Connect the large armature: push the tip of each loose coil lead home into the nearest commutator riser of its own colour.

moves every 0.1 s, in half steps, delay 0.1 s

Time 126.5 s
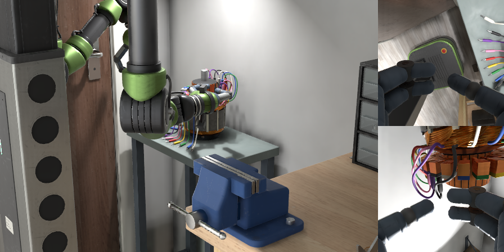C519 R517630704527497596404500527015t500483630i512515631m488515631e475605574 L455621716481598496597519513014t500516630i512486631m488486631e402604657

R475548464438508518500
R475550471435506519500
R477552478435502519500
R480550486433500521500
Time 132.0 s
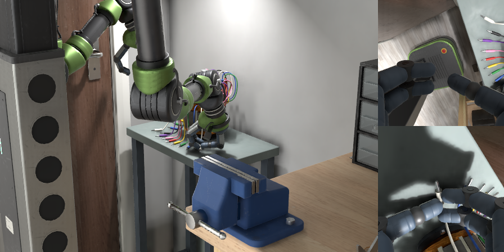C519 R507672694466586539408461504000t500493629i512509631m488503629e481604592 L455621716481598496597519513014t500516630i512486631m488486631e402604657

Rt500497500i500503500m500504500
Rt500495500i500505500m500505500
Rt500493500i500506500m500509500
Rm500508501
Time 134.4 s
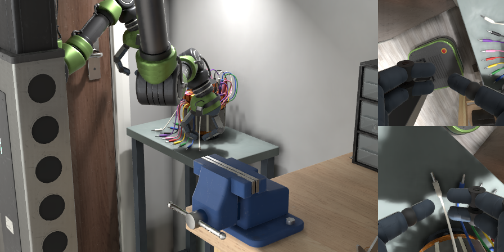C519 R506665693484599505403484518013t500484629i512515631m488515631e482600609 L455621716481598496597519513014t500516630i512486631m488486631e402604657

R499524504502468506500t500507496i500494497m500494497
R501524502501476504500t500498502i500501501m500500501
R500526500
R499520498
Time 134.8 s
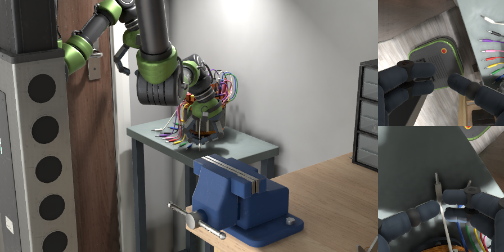C519 R506670694480598502402480500004t500489627i512510629m488511629e482600609 L455621716481598496597519513014t500516630i512486631m488486631e402604657

R499516498
hold
hold
hold
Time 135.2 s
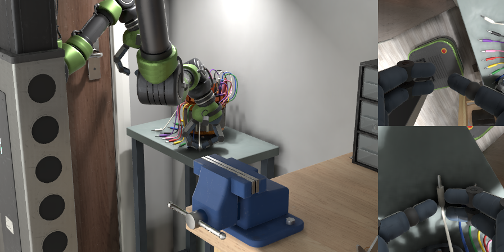C519 R506673694481598502402481499008t500487629i512512630m488512630e482600610 L455621716481598496597519513014t500516630i512486631m488486631e402604657

R497500497t500499501
R496498495
hold
Rt500499501
Rt500499501
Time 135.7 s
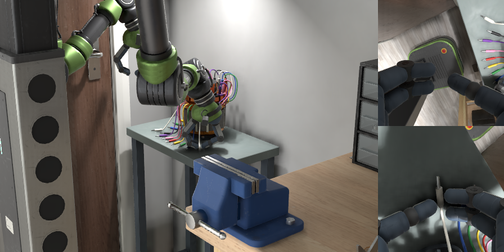C519 R506672694481598502402481499008t500487629i512512630m488512630e482600609 L455621716481598496597519513014t500516630i512486631m488486631e402604657

Rt500503501i500496500m500496500
Rt500505500m500495500
Rt500505500i500495500m500495500
Rt500505500i500495500m500495500
Rt500501500i500500501m500499500
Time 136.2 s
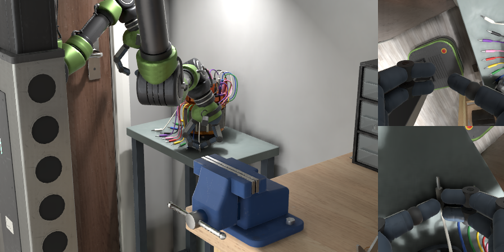C519 R506673694480598502402480499000t500491630i512509631m488508631e482600609 L455621716481598496597519513014t500516630i512486631m488486631e402604657

Rt500502499i500499499m500499499
Rt500503497i500498497m500497497
Ri500497498
Rt500503498i500496498m500496498
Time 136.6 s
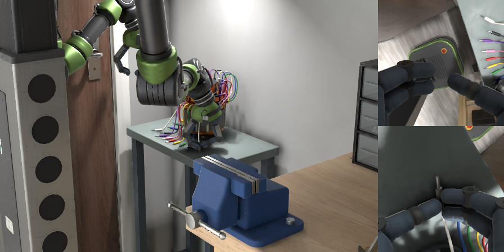C519 R506673694480598502402480499000t500492629i512509630m488507630e482600609 L455621716481598496597519513014t500516630i512486631m488486631e402604657

Ri500497499
Rt500503499i500496499
Rt500504498i500496498
Ri500495498m500497498
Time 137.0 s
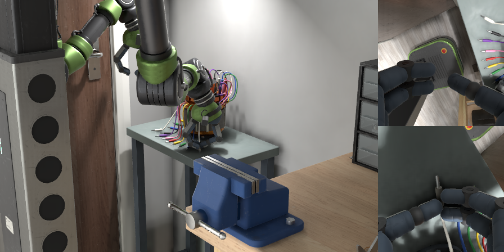C519 R506672694480598502402481499000t500493628i512509631m488506630e482600609 L455621716481598496597519513014t500516630i512486631m488486631e402604657

R499498498t500505497i500495497m500496498
R497492499
R497484499t500506497i500494497
R499476498t500506496m500495497
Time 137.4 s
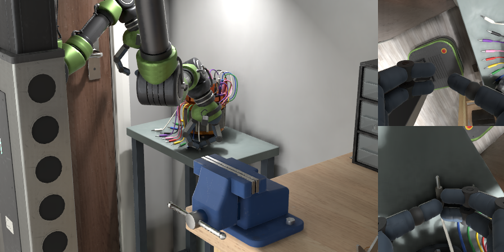C519 R506672694480598502402480499000t500493628i512509631m488506630e482600609 L455621716481598496597519513014t500516630i512486631m488486631e402604657

R499480498
Rt500507496i500493496
Rt500508495i500492495m500494496
hold
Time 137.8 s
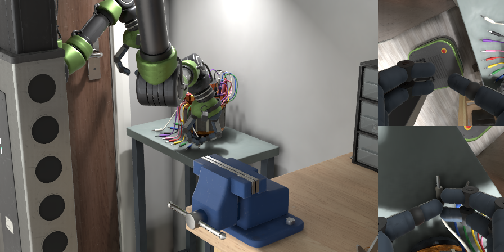C519 R506669694481598502402481499000t500493628i512509631m488506630e482600609 L455621716481598496597519513014t500516630i512486631m488486631e402604657

hold
R501476491519504510500t500509494i500491495m500493496
R501452485537510521500
R496428478554516526500t500510493i500490494m500492495
R488414479559518524500
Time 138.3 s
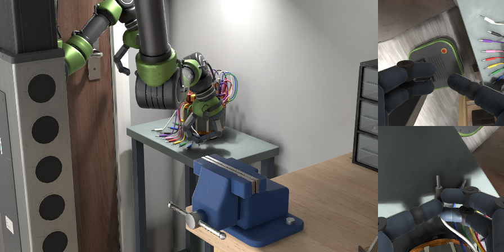C519 R506667694478597507403478499000t500493628i512509631m488505630e482602603 L455621717481598496597519513014t500516630i512486631m488486631e402604657

R471400485560522515500t500511492
R456392495560528508500t500512492i500489494m500491495
R448400508557534505500
R451416517554540504500t500513491i500488493m500491494
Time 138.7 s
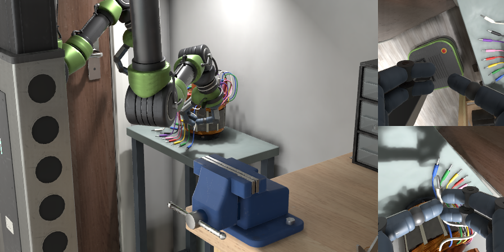C519 R502650692471584547406466501000t500493628i512509631m488505630e477605584 L455621716481598496597519513014t500516630i512486631m488486631e402604657

R463434526551544501500
R474448528548548498500t500513490i500487492m500490493
R485458531545548497500
R494464532544550493500t500514489i500486491m500489492
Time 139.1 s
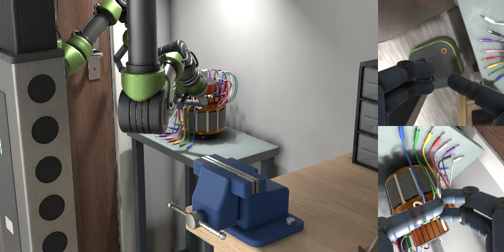C519 R496638696483567572407464512000t500493628i512509631m488505630e475605572 L455621716481598496597519513014t500516630i512486631m488486631e402604657

R504470528545550488500
R511472526543550483500
R521474522543548478500t500516488i500485491m500488492
R528476520542546475500
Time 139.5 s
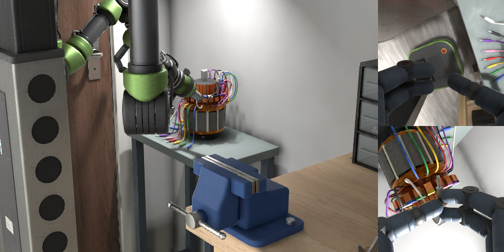C519 R496631702515543589412464532000t500493628i512509631m488505630e476605572 L455621716481598496597519513014t500516630i512486631m488486631e402604657

R536478517539544467500t500516487i500484490m500488491
R541482515535542460500
R546486516526534455500t500517486i500483489m500487490
R550492516517522452500
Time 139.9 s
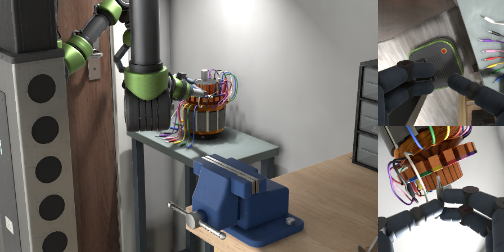C519 R503627705544517588417471547000t500494628i512509631m488505630e476605579 L455621716481598496597519513014t500516630i512486631m488486631e402604657

R553500519502508451500
R553506519492496452500
R536508513489494468500
R518504504492494484500
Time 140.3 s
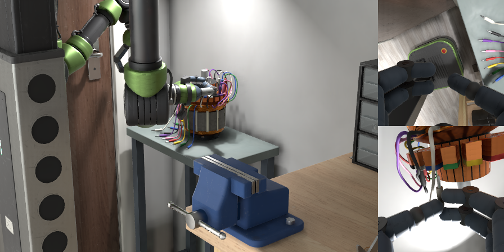C519 R512626709553498585415493553000t500494628i512509631m488504630e475605587 L455621717481598496597519513014t500516630i512486631m488486631e402604657

hold
hold
hold
hold
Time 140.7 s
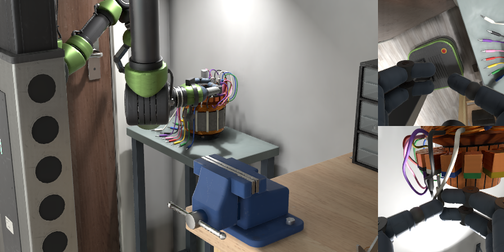C519 R515626709551498586414501551000t500494628i512509631m488504630e475605587 L455621716481598496597519513014t500516630i512486631m488486631e402604657

hold
R499500498502502499500
R499500498503502501500
R499504498
R499508498
R499512498
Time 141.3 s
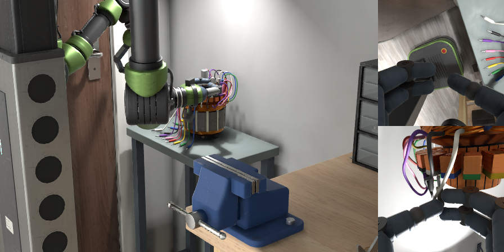C519 R515627709551497586414500552000t500494628i512509631m488504630e475605588 L455621716481598496597519513014t500516630i512486631m488486631e402604657

R499512498
hold
hold
hold
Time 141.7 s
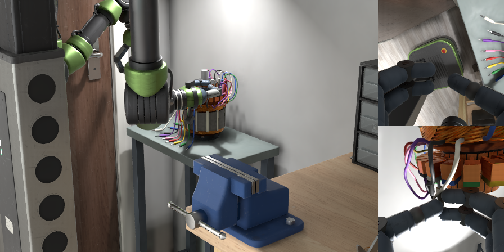C519 R515628709552497586414500552000t500494628i512509631m488504630e475605588 L455621716481598496597519513014t500516630i512486631m488486631e402604657

R499512498t500521482i500480486m500484488
R499518496t500521481i500479486m500483487
R499526496
R499526498i500479485
hold
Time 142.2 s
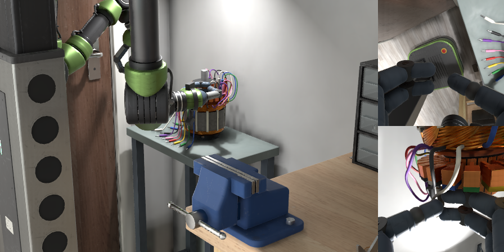C519 R515629709552496586414500552000t500494628i512509631m488504630e475605589 L455621716481598496597519513014t500516630i512486631m488486631e402604657

R499522498
hold
hold
R499518498
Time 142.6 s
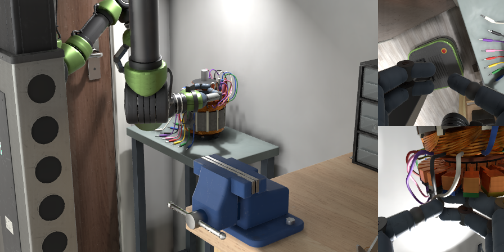C519 R515631709552496586414499552000t500493628i512509631m488504630e475605589 L455621716481598496597519513014t500516630i512486631m488486631e402604657

R499520498
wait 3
R499508498
R499500498
R499498496t500515487i500485490m500490492
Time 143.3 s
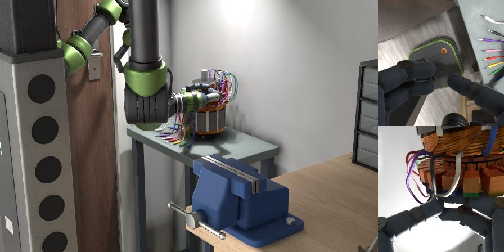C519 R515631709551497586414499551000t500494628i512509631m488504630e475605589 L455621716481598496597519513014t500516630i512486631m488486631e402604657

R497498497t500502497i500496496m500502498
Rt500492501i500505499m500510500
Rt500490501i500507499m500511500
Rt500490502i500508500
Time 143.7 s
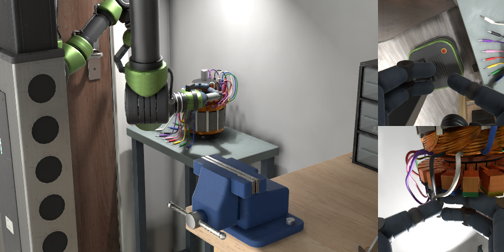C519 R515631709551497586414500551000t500492627i512509630m488507629e475605589 L455621717481598496597519513014t500516630i512486631m488486631e402604657

Rt500495501i500507501m500504501
Rt500499501
R499498496
R494500489t500501500
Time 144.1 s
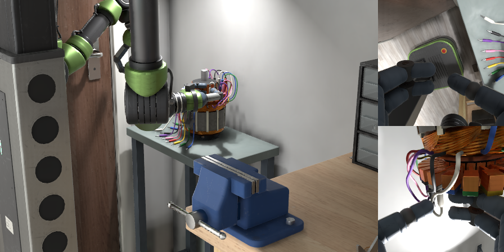C519 R515631709551497586414500552016t500483630i512517630m488515630e475605589 L455621716481598496597519513014t500516630i512486631m488486631e402604657

R489500481
R483496470i500500501
R478492463i500499500
R484492472
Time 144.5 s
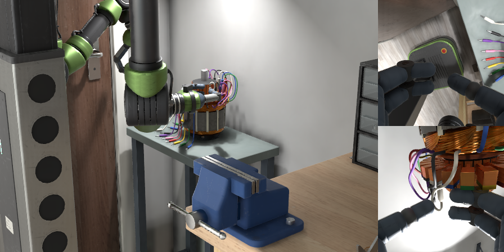C519 R513631707552497586414500552015t500484630i512518631m488515630e475605586 L455621716481598496597519513014t500516630i512486631m488486631e402604657

Ri500498500
R498496494i500498500
hold
hold
R490516489481502513500
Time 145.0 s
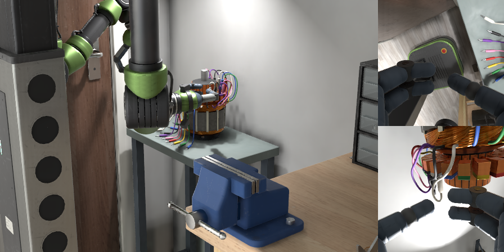C519 R511630703552497586414500552014t500484629i512516631m488515630e475605583 L455621716481598496597519513014t500516630i512486631m488486631e402604657

R479534478462502524500
R472546474448500533500
R473548478443498537500
R478548485443498537500
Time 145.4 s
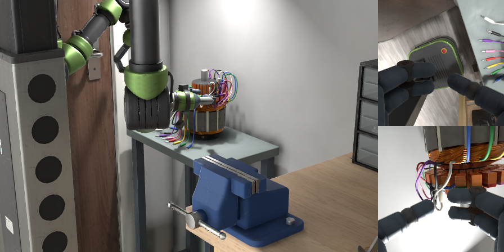C519 R509635701552517584415500552014t500484629i512515631m488515630e476605580 L455621716481598496597519513014t500516630i512486631m488486631e402604657

R481548490442498540500
R483548495444496539500
R486546496444492539500
R489546498444490541500
